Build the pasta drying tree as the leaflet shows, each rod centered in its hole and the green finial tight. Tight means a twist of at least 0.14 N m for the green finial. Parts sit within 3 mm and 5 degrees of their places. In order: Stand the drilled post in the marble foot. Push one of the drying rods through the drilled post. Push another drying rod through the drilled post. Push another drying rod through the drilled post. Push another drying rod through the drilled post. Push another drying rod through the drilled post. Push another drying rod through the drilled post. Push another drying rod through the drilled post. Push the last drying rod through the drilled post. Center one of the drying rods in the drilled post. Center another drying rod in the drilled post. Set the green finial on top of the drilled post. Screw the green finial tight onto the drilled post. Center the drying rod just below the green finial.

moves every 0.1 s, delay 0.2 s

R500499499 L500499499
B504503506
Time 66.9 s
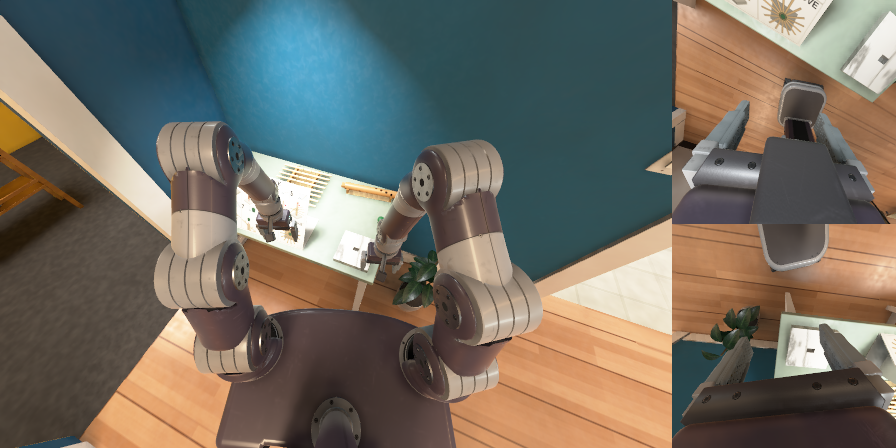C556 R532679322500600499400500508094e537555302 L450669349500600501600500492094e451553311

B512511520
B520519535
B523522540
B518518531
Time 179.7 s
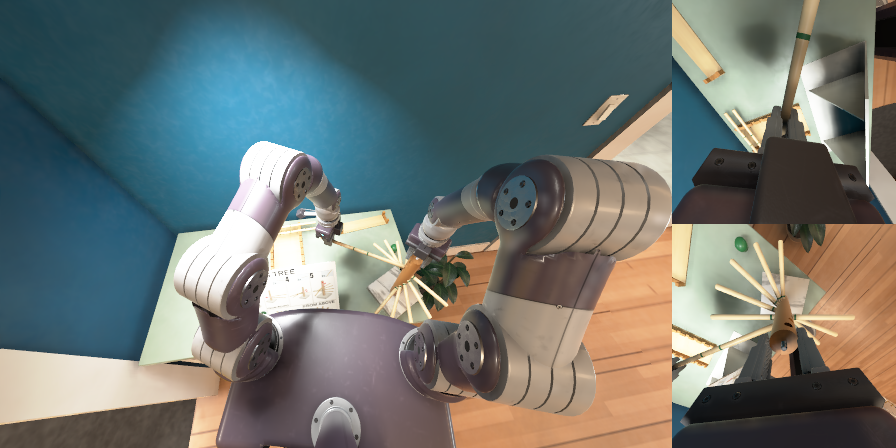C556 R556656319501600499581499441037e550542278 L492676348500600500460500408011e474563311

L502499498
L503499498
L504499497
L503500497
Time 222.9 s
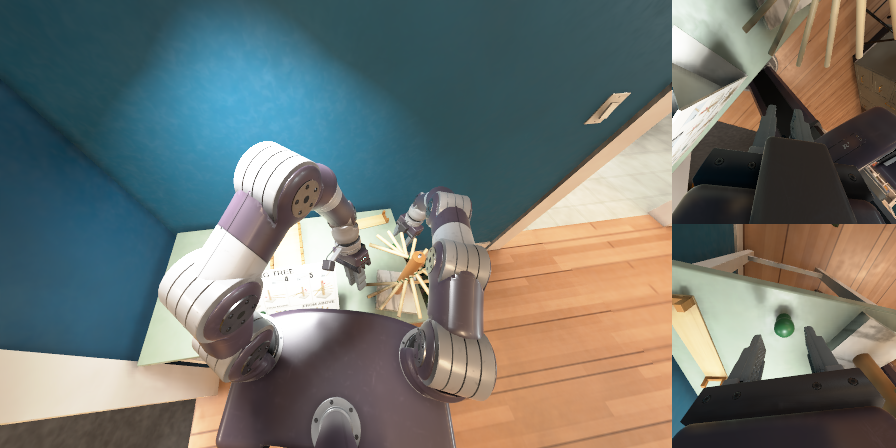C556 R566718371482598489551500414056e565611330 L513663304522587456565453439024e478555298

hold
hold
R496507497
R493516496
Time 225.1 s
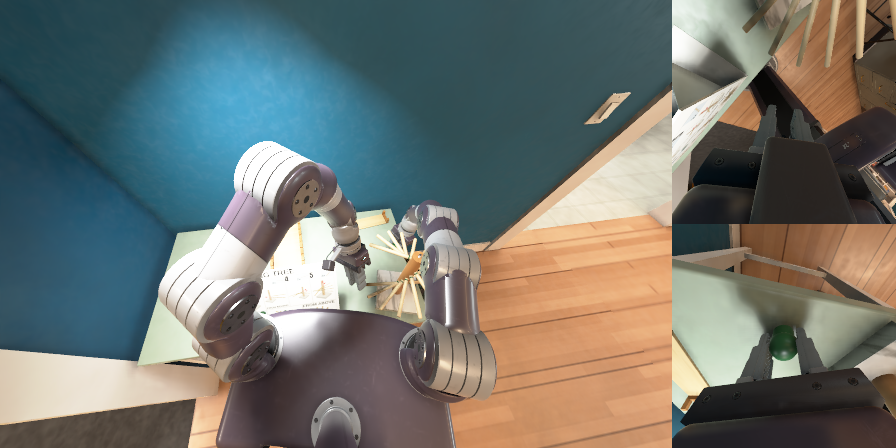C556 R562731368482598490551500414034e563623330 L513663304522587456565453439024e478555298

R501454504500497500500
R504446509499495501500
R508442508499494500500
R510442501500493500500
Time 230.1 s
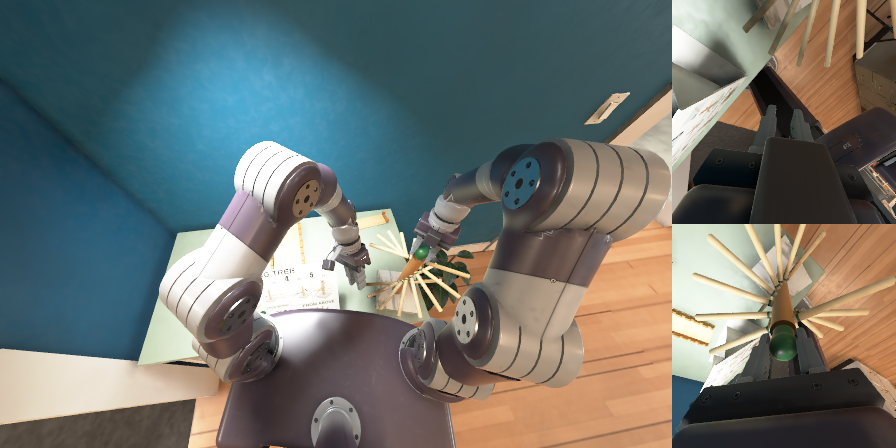C556 R557649320487598483582501442034e553542283 L514663304522587456565453439024e478555299

hold
R499499499501500499500
R500500499505500496500
R500502500510500493500
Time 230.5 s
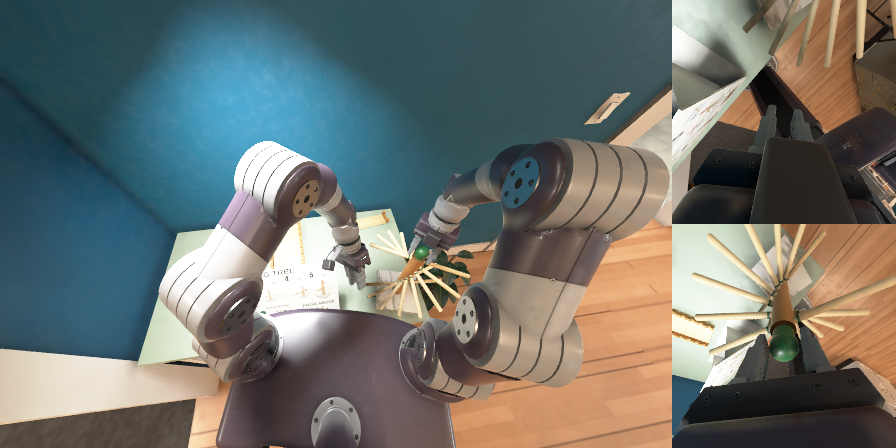C556 R557649320487598483582501442044e553542283 L514663304522587456565453439024e478555299

R499502500511500492500
R499501500509500493500
R499500500505500497500
R500500499502500499500
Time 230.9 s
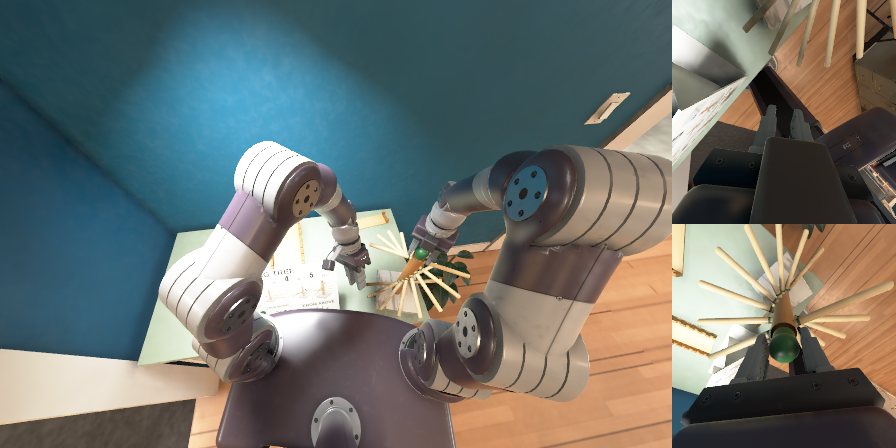C556 R557650320496600494582500442044e551540278 L514663304522587456565453439024e478555299

R500499500
hold
R499499499500500500482
hold
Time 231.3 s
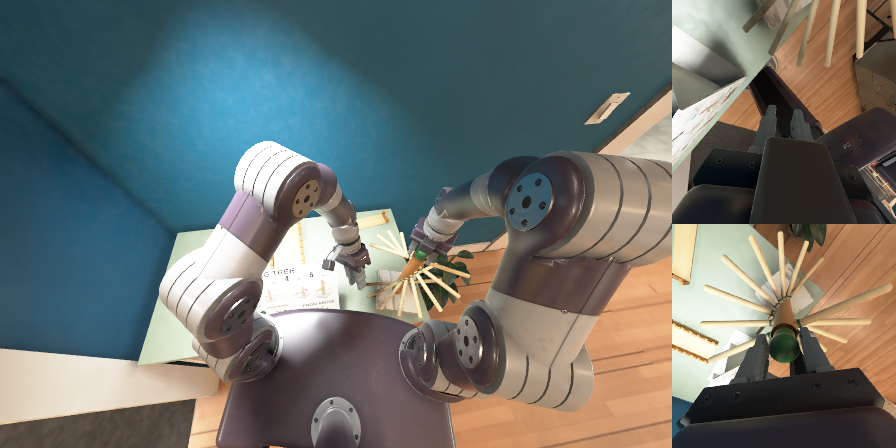C556 R557651320499600499582500442044e550540276 L514663304522587456565453439024e478555299

hold
hold
hold
hold
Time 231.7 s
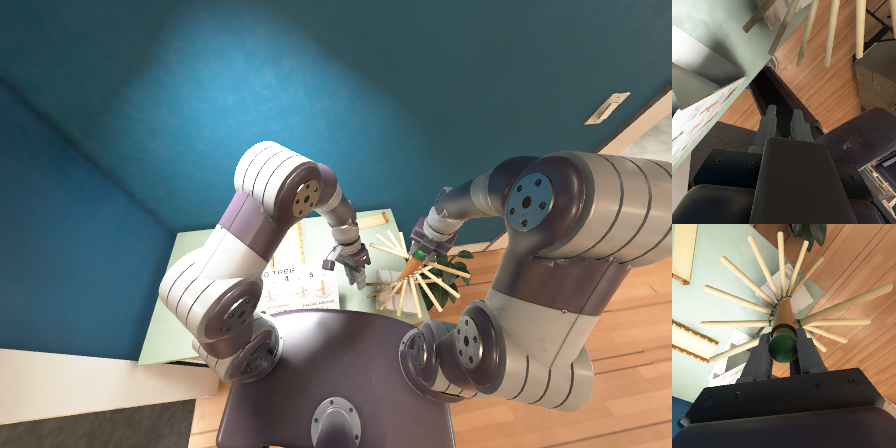C556 R557651320499600499582500442035e550540276 L514663304522587456564453439024e478555299

R500500499
hold
R499500499500505500500
R499500499500524500500
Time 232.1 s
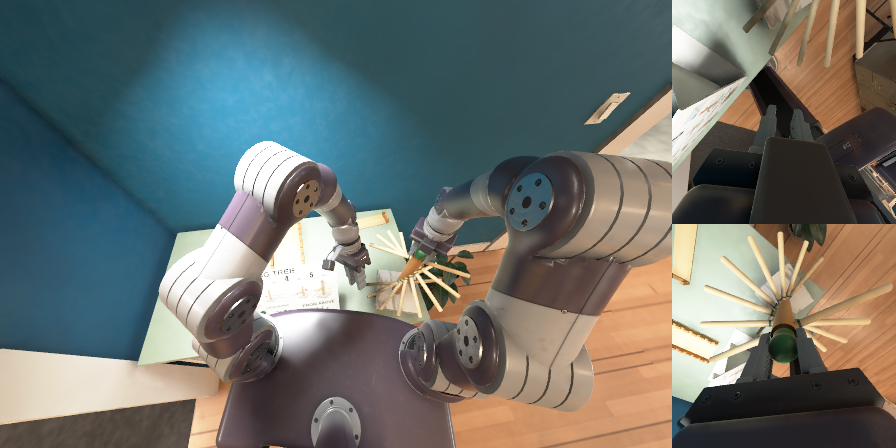C556 R557651320499600499582500442035e550540276 L514663304522587456564453439024e478555299

R499500499499543500500
R499500499499550500500
R500500499499551499500
R500500498499552499500
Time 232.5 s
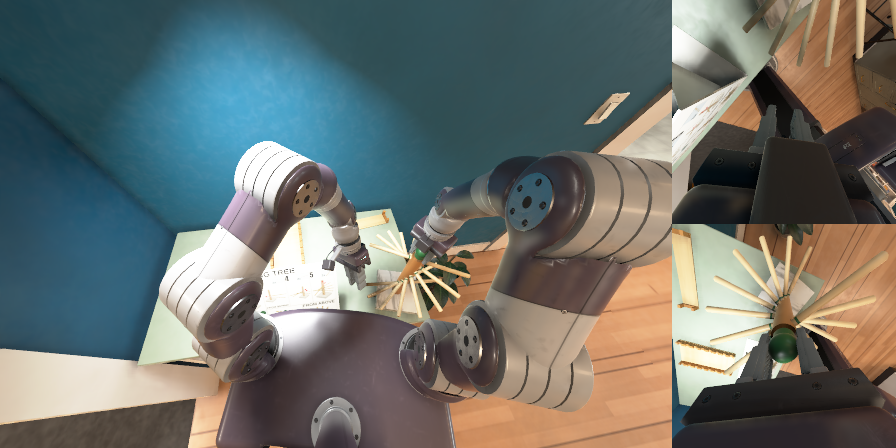C556 R557651320498600499556500417035e550540276 L514663304522587456565453439024e478555299

R499500498499552500500
R499500498499552500500
R499500498499552500500
R499500499499552500500
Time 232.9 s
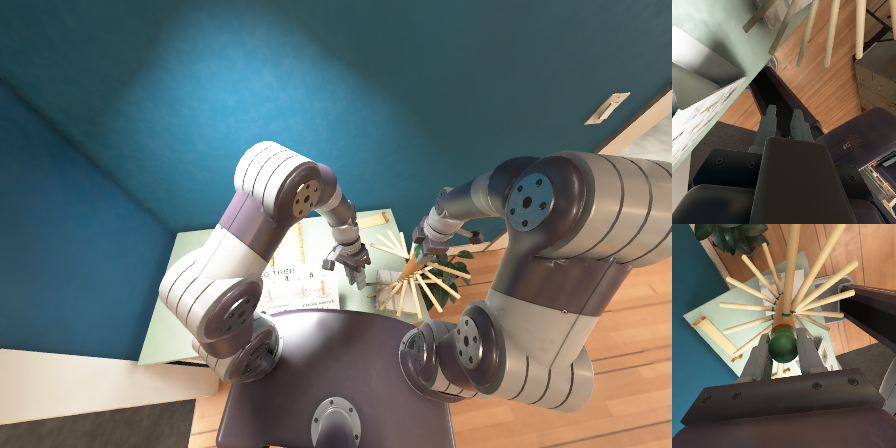C556 R557651320499600499490499400035e550540276 L514663304522587456564453439024e478555299

R499500499499552500500
R499500498499552500500
R499500498499553500500
R499500499499553501500
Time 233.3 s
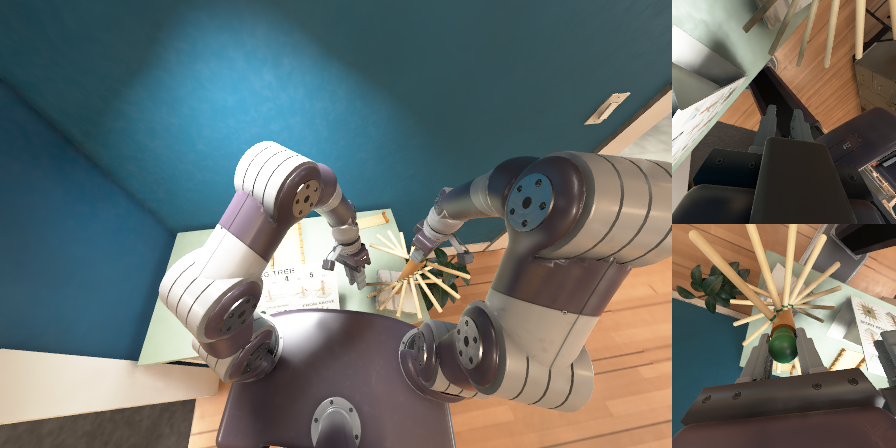C556 R557651320499600500422499438035e550540276 L514663304522587456565453439024e478555299

R499500499499552501500
R499500499500551500500
R499500499500552500500
R499500499500553500500
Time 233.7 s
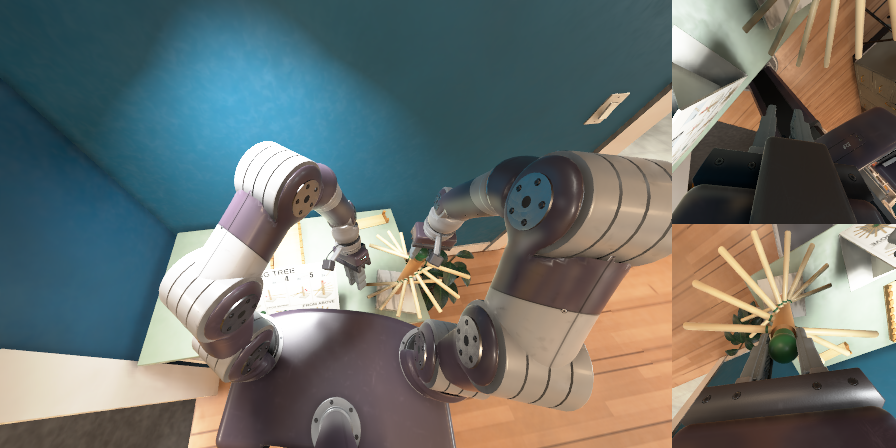C556 R557651320499600499403499523035e550540276 L514663304522587456565453439024e478555299

R500500499499552500500
R500500499499552500500
R500500499499553499500
R499500498499552499500
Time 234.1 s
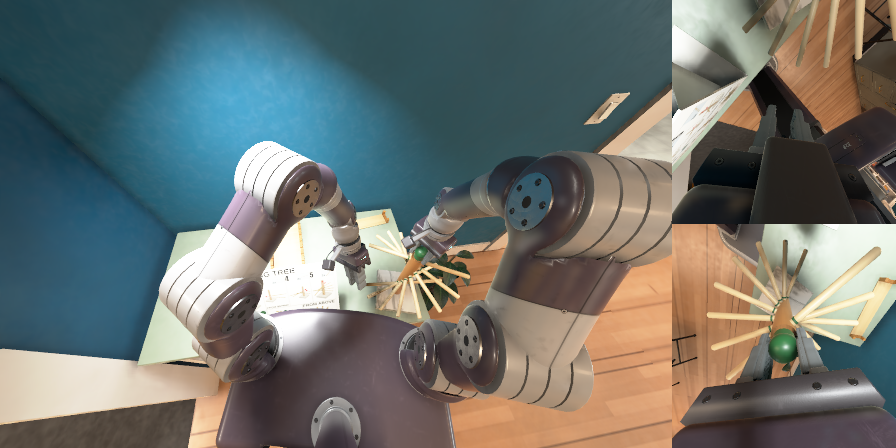C556 R557651320499600499441500580035e550540276 L514663304522587456564453439024e478555299

R499500498499551500500
R499500498499552500500
R499500499499553500500
R499499499499552500500
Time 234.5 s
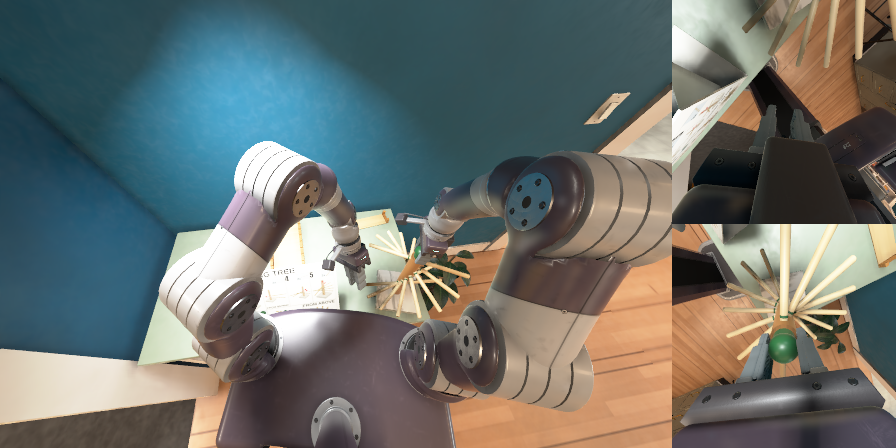C556 R557651320499600499526501597035e550540276 L514663304522587456564453439024e478555299

R499499499499552500500
R499499499499552500500
R499499499500547500500
R499499499500527500500
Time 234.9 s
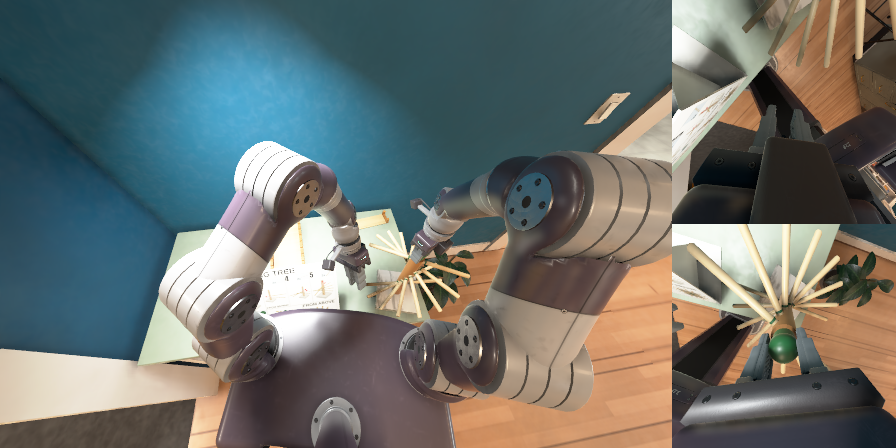C556 R557651320499600499588501548035e550540276 L514663304522587456565453439024e478555299

R499499499500509500500
hold
hold
R499499499500500500510
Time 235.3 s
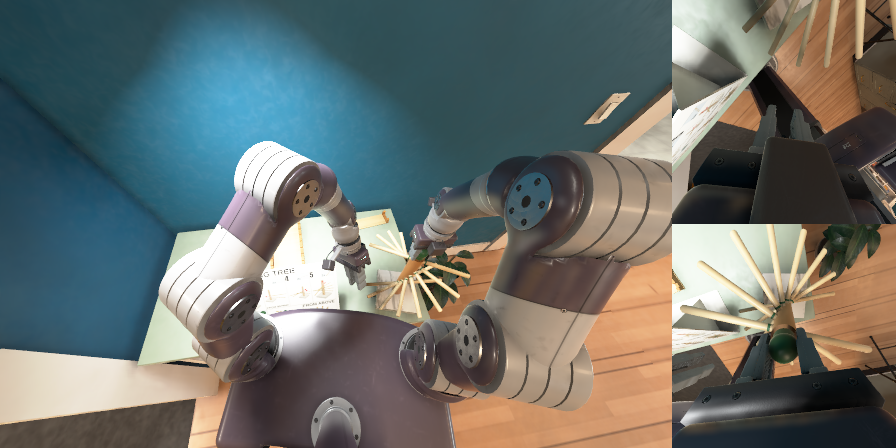C556 R557651320499600499600501505035e550540276 L514663304522587456565453439024e478555299

R499499499500500500507
hold
hold
R500499499500494500500
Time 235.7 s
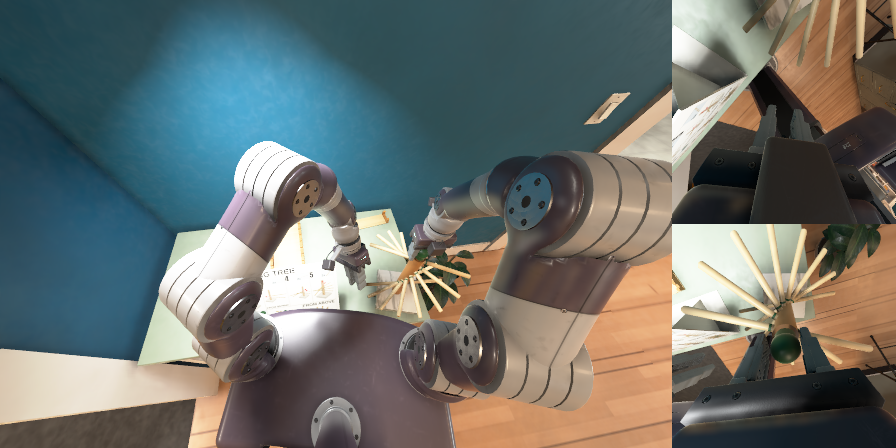C556 R557651320499600499600501505044e550540276 L514663304522587456565453439024e478555299

R500499499500474500500
R499500499500456500500
R499500499500448500500
R499499499500447501500
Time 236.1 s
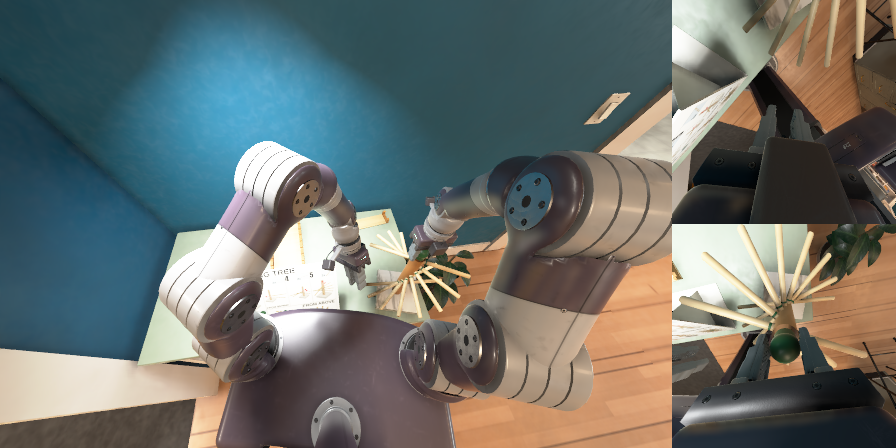C556 R557651320499600499598501522042e550540276 L514663304522587456565453439024e478555299

R499499499501446501500
R500499499501446500500
R500499499500446500500
R499499499500446500500
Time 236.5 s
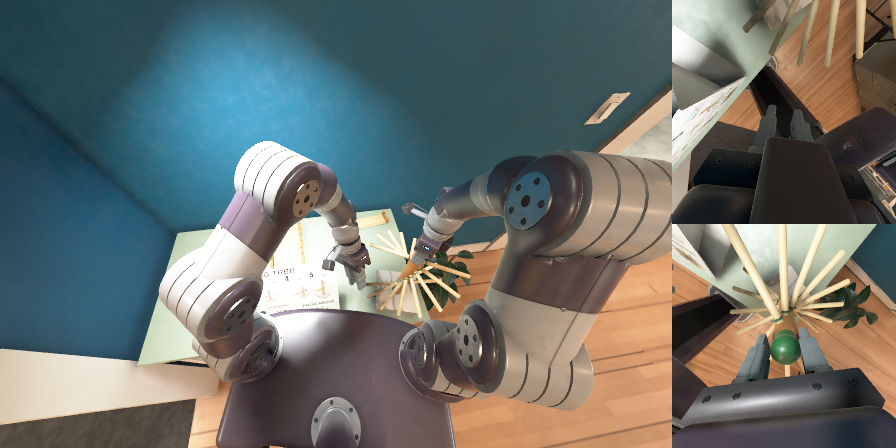C556 R557651320499600498560502580042e550540276 L514663304522587456564453439024e478555299

R499499499500446500500
R499499499500447500500
R499499499500446501500
R499499499500446501500
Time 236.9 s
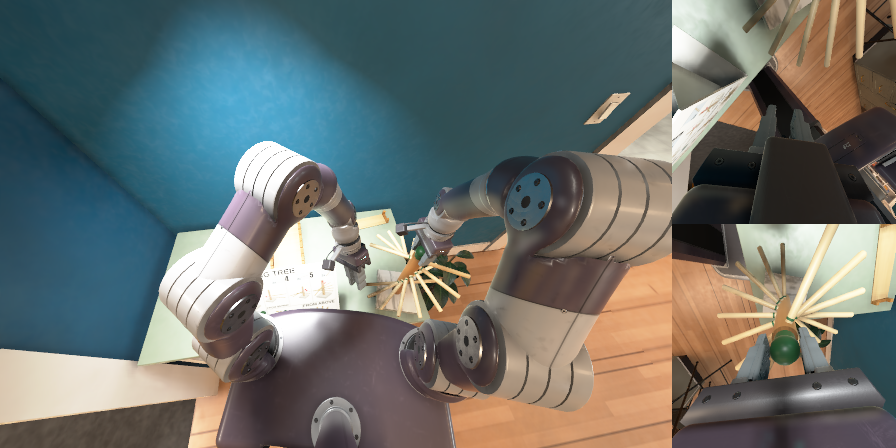C556 R557651320499600499470501595042e550540276 L514663304522587456565453439024e478555299

R500499499501446500500
R500500499501447500500
R499500499500447500500
R499499499500446500500
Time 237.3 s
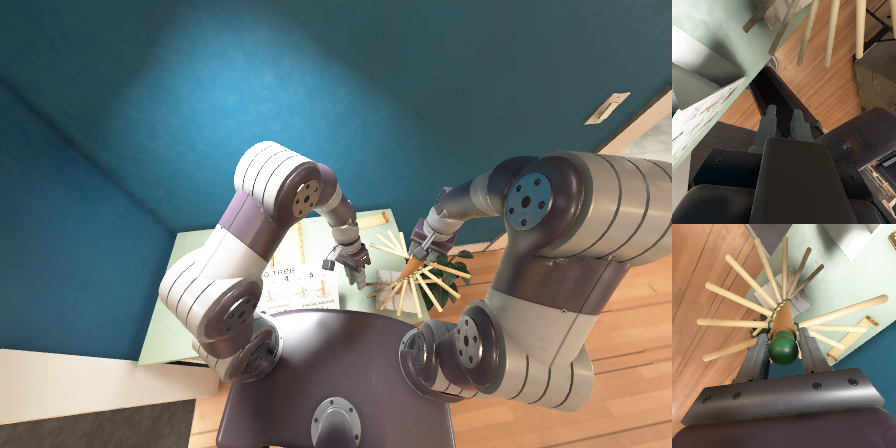C556 R557651320499600499409499542042e550540276 L514663304522587456565453439024e478555299

R499499499500446500500
R499499499500447500500
R500499499500446500500
R500499499501446500500
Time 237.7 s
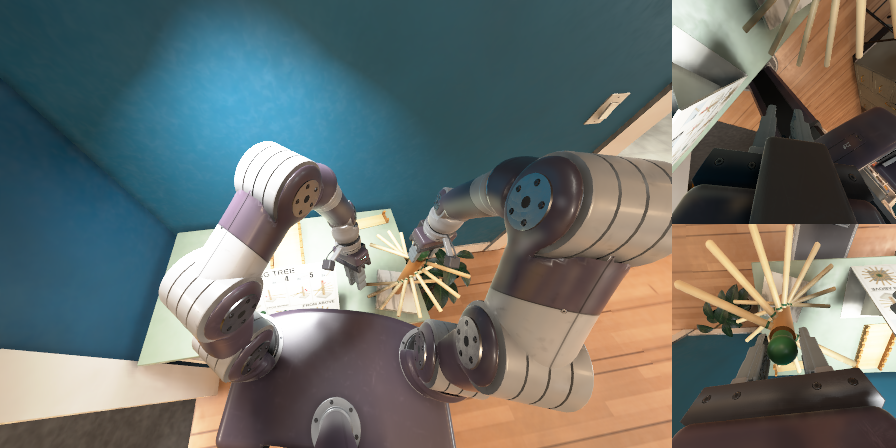C556 R557651320499600499404499472042e550540276 L514663304522587456565453439024e478555299

R499499499501447501500
R499499499500447500500
R500499499500447500500
R499499499501446500500
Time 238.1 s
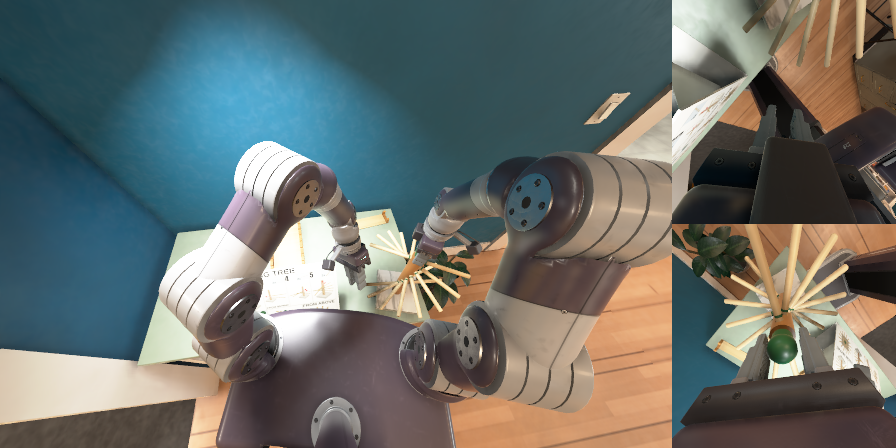C556 R557651320498600499466498406042e550540276 L514663304522587456565453439024e478555299

R499499500501446500500
R499499499500446500500
R499500499500447500500
R500500499501451500500
